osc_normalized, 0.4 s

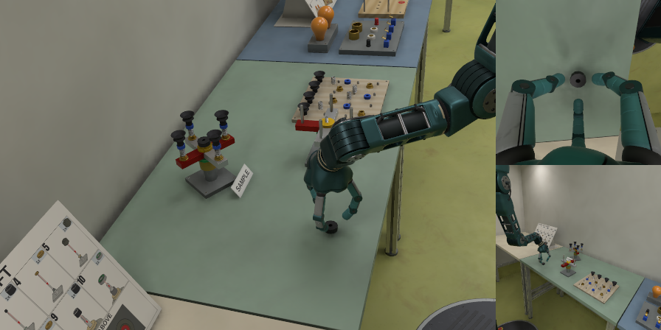R 326 317 47, 0 0 -100, -98 17 0, 51, tips 0 -33 153, 29 17 153, -29 17 152. Base. Camera -313 989 877, 65 -48 -59, -66 -74 -12

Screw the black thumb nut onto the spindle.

[0.004, -0.001, -0.148, 0.000, 0.000, 0.000, 0.54, 0.000, 0.040, 0.000, -0.037, -0.020, 0.000, 0.031, -0.017, 0.000, 0.000, 0.000, 0.000]
